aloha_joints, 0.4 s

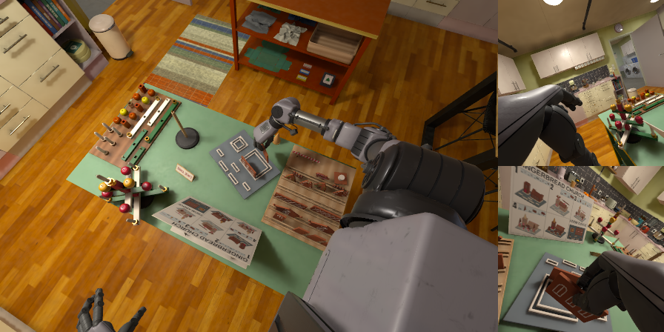R joints -9 42 86 78 -64 -67, 349 -437 162, -8 3 -100, 59 81 -2, 1, tips 15 39 124, 21 55 126, 5 54 126, -12 42 56, -28 39 51. L joints -29 5 140 13 -43 10, 394 237 394, 50 -28 -82, -87 -9 -49, 96, tips 15 12 123, 26 -105 124, 5 -106 125, -16 -106 122, -40 -102 103. Torso joints 714. Base. Head -59 69. Camera 189 -48 1001, 19 -31 -93, -85 -52 0
[-0.499, 0.095, 2.451, 0.227, -0.755, 0.175, 1.00, 0.015, 0.012, 0.123, 0.026, -0.105, 0.124, 0.005, -0.106, 0.125, -0.016, -0.106, 0.122, -0.040, -0.102, 0.103, -0.164, 0.734, 1.509, 1.365, -1.125, -1.167, 0.01, 0.015, 0.039, 0.124, 0.021, 0.055, 0.126, 0.005, 0.054, 0.126, -0.012, 0.042, 0.056, -0.028, 0.039, 0.051, 0.714, 0.000, 0.000, 0.000, -1.023, 1.202]

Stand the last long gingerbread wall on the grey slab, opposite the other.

[-0.499, 0.096, 2.451, 0.228, -0.755, 0.175, 1.00, 0.015, 0.012, 0.123, 0.026, -0.105, 0.124, 0.005, -0.106, 0.125, -0.016, -0.106, 0.122, -0.040, -0.102, 0.103, 0.004, 0.622, 1.187, 1.375, -1.253, -1.656, 0.00, 0.017, 0.056, 0.117, 0.020, 0.047, 0.122, 0.005, 0.046, 0.122, -0.012, 0.042, 0.057, -0.027, 0.039, 0.052, 0.714, 0.000, 0.000, 0.000, -1.021, 1.201]
